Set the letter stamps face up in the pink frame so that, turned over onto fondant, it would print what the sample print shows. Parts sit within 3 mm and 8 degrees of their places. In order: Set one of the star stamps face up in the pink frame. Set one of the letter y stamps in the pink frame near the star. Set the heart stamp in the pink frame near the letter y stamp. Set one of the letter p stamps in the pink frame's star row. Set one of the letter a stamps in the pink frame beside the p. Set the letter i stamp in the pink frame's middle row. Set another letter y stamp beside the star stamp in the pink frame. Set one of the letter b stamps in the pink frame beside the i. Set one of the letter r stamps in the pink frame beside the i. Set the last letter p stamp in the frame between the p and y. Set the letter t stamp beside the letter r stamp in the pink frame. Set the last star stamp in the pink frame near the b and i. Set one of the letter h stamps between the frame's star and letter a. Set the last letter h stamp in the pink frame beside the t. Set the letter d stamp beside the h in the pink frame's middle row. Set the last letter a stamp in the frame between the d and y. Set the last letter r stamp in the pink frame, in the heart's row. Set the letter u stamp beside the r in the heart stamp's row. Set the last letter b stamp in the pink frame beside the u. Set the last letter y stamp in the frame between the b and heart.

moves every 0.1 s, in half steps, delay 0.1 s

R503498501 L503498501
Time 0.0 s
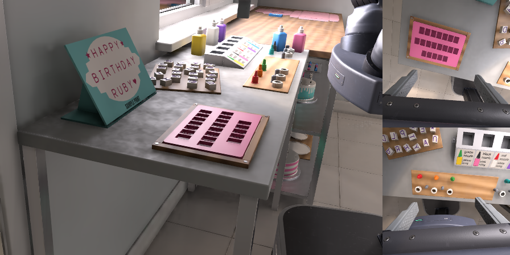C523 R555520556500600500515500599110e620439593 L520528446500600500515500599110e594443443

B500500495
B499499482
B498498465
B497497449
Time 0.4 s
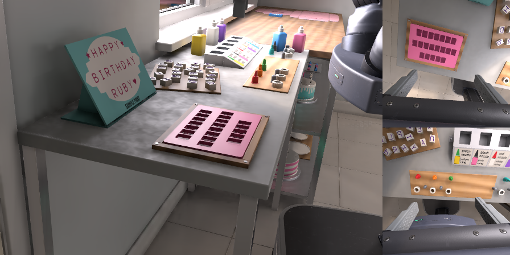C523 R557520560500600500520500598110e625439594 L517528452500600500520500598110e591443446

B497497438
B497497433
B497497433
B497497438
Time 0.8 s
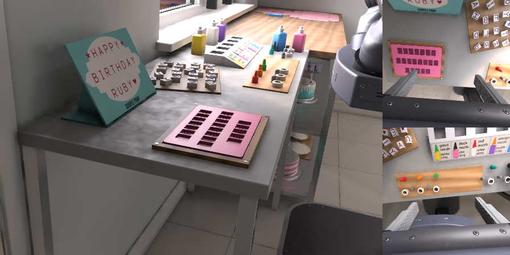C523 R568520576500600500538500592110e641439597 L509528478500600500538500592110e580443458

B497498451
R502500499 B498498465
B499499482
hold
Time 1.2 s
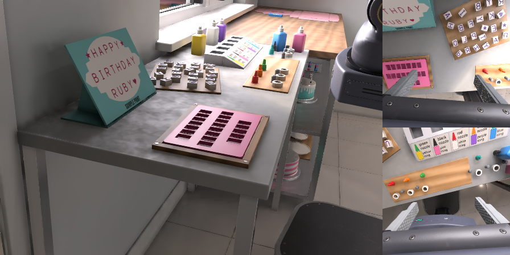C523 R576520585500600500548500588110e650439597 L506527493500600500548500588110e575443465

hold
hold
hold
L502500508500500500460
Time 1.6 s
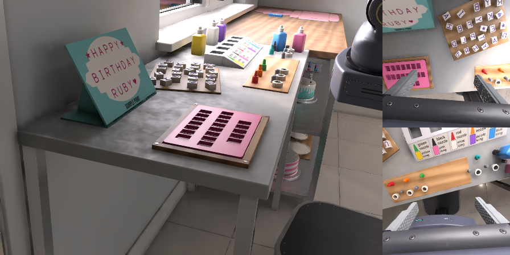C523 R576520585500600500548500588110e650439597 L506527493500600500548500588110e575443465

L502500517500498500460
L500504534500498500460
L501508549500496500500
L498514562500494500460
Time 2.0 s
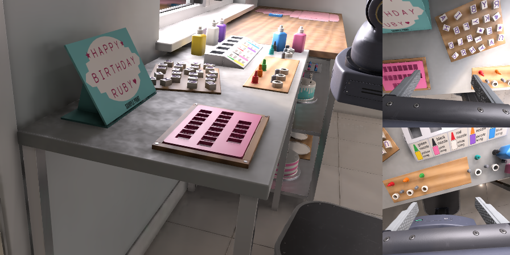C523 R576520584500600500548500588110e650439597 L506529500501600500546500589084e572444468

L499518571501494502460
L500524572501496502460
L500528574500494500473
L500536572500494500500
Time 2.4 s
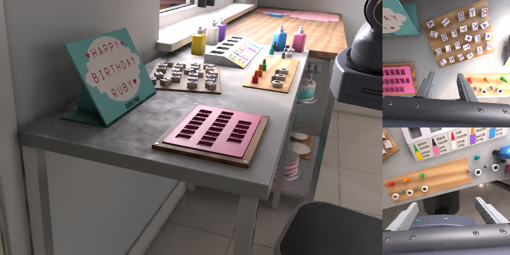C523 R576520585500600500548500588110e650439597 L505533513500600500543500590034e568446472

L499542571500494500500
L499548571501494502500
L498552573501494502500
L498560573501494502500
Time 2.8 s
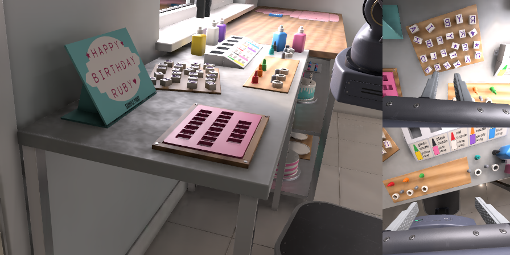C523 R576520585500600500548500588110e650439597 L504544530500600500538500592029e558451485

L498564573500494500500
L500570572500494500500
L499574571501494502500
L500578565
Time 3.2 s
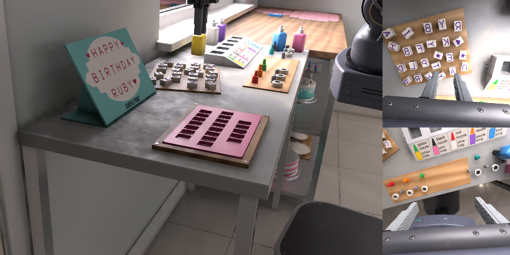C523 R576521585500600500548500588110e650439597 L503559546500600499534501594029e550459498

L499572555503496501500
L501568540
L500556525500498500500
L501532511
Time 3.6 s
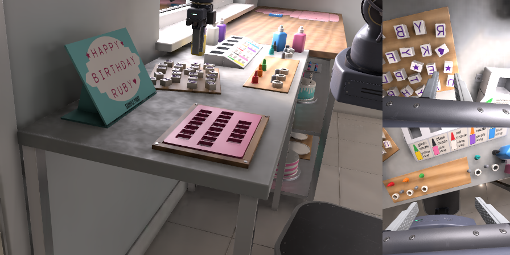C523 R576521585500600500548500588110e650439597 L503573555500600500532500595029e545468508

hold
hold
hold
hold
hold
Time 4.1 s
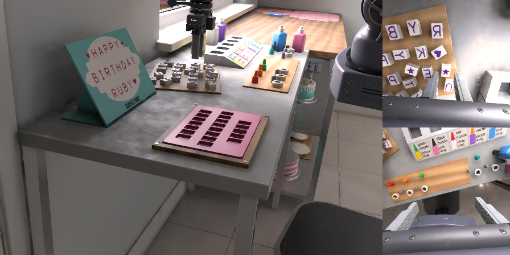C523 R576521585500600500548500588110e650439597 L503575555500600500532500595029e545469508

hold
L502496499
hold
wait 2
L501518497
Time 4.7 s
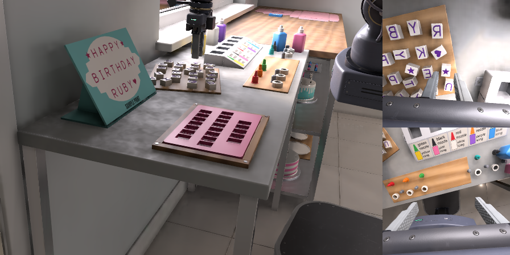C523 R576521585500600500548500588110e650439597 L503574555500600500532500595029e545469508

L499536498
L499534498
L499518498
L501506497
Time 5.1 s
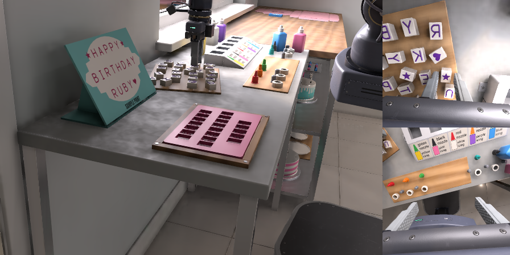C523 R576521585500600500548500588110e650439597 L503581555500600500532500595029e543472510

L502504499
L502502499
hold
hold
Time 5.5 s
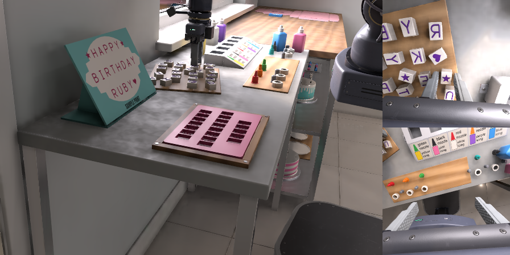C523 R576521585500600500548500588110e650439597 L503581555500600500532500595029e543472510

L502498499500500500484
hold
hold
hold
hold
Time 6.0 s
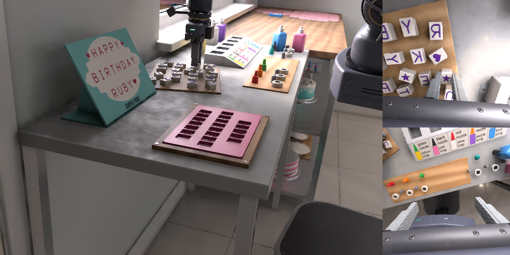C523 R576521585500600500548500588110e650439597 L503581555500600500532500595019e543472510

hold
L502494499500500500493
L502484499500500500504
L502474499
L502468499
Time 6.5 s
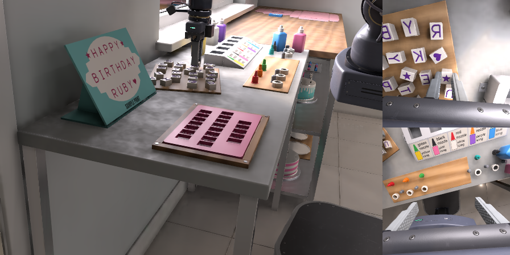C523 R576521585500600500548500588110e650439597 L503579555500600500532500595019e543471509

L502468495500494500500
L504472482500488500500
L508474460500474500500
L511476435500456500500
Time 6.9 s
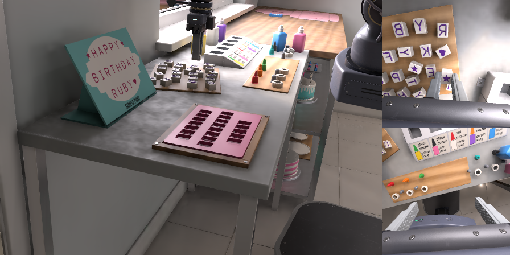C523 R576521585500600500548500588110e650439597 L503573551500600500523500597019e546466506

L515478411500440500500
L518482396500432500500
L519484386500424500500
L519488384500422500500
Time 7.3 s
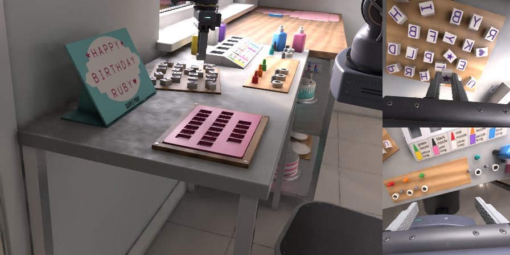C523 R576521585500600500548500588110e650439597 L507569530500600500475500597019e552457496

L519492384500422500500
L520494383500422500500
L519496386500422500500
L518498387500424500500
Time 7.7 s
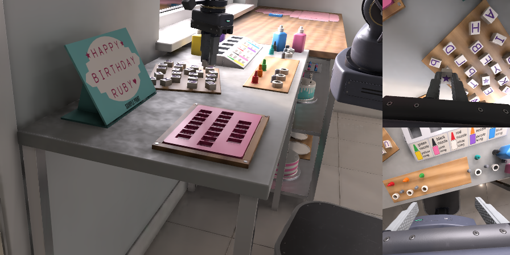C523 R576520585500600500548500588110e650439597 L510568509500600501431499572019e557452488

L519500384499424498500
L519498384499422498500
L520498383498422501500e517492459
L520498388498424501500
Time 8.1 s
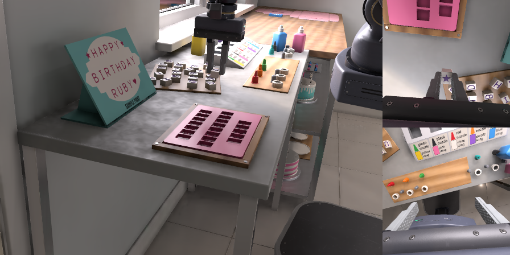C523 R576521585500600500548500588110e650439597 L514568482500600500401500516019e563448478

L519500386500424500500
L519500386500422500500
L519502389500424500500
L519502386498424501500
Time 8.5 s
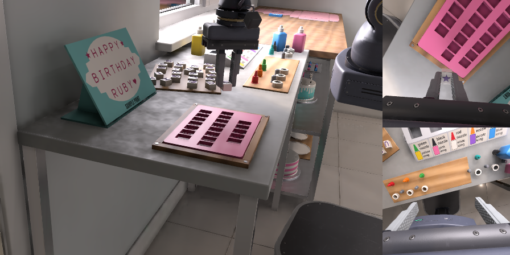C523 R576520584500600500548500588110e650439597 L518568458500600501408500460019e564448471

L519506386498424501500
L519510384500422500500
L519514393500428500500
L517516403500434500500
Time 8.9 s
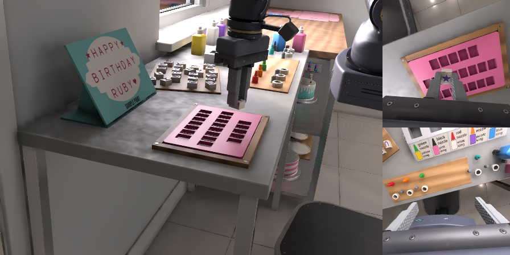C523 R576520584500600500548500588110e650439597 L522571434500600501443500418019e560452466

L515516425500448500500
L509518448498466501500
L506516472498482501500
L504510491
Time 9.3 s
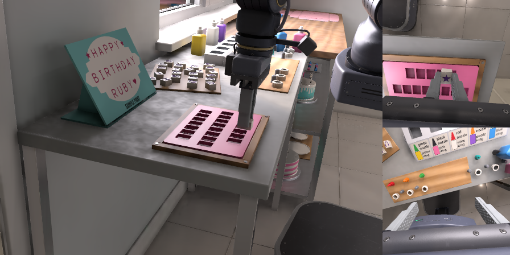C523 R576520584500600500548500588110e650439597 L523575422500600500468500405019e555456462

hold
L503500501
L503498501500500500500
hold
hold
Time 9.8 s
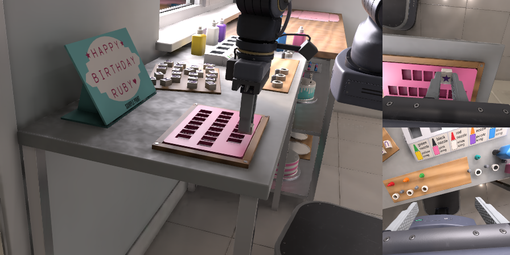C523 R576520584500600500548500588110e650439597 L524575422500600500468500405019e555457462

hold
hold
L501498502
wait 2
L503498501
hold
L503498501500502500500
L500494500500508500500
L496490500500518500500
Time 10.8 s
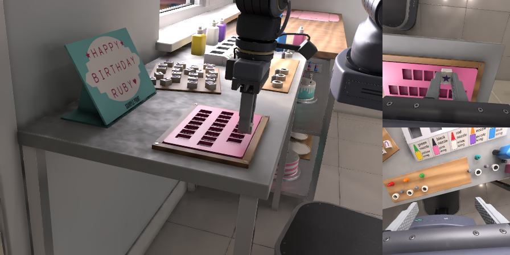C523 R576520584500600500548500588110e650439597 L523575422500600500467500406019e555457462

L489488501500538500500
L485490501500556500500
L480492501500570500500
L477492503500580500500
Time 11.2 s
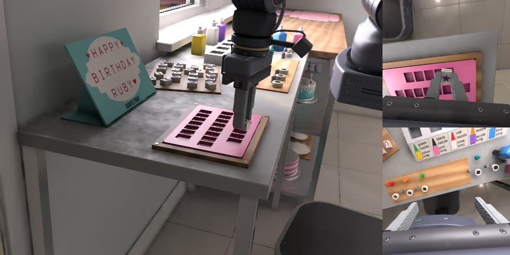C523 R576520584500600500548500588110e650439597 L521573422500600500440500420019e556456460

L476492501500586500500
L476494501500588500500
L475496500501588502500
L475498500501586502500
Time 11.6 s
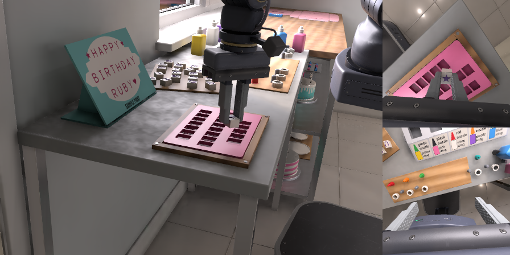C523 R576520584500600500548500588110e650439597 L515572422500600500404500470019e556457457

L476498501500586500500
L476498501500586500500
L476498501500584500500
L476498501498586501500
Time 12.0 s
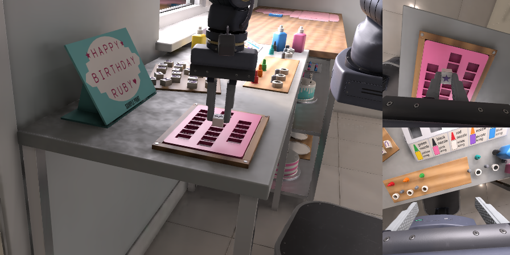C523 R576520584500600500548500588110e650439597 L510573422500600500405500532019e556459453

L474498502498588501500
L476498501500586500500
L476500501500584500500
L475500500501586502500
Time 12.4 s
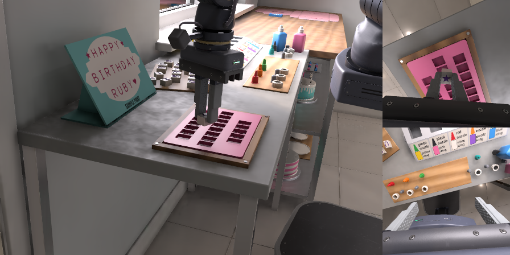C523 R576520584500600500548500588110e650439597 L504573422500600500442500581019e555462450

L476502501501586502500
L478502500500584500500
L478504500500578500500
L480506501500566500500
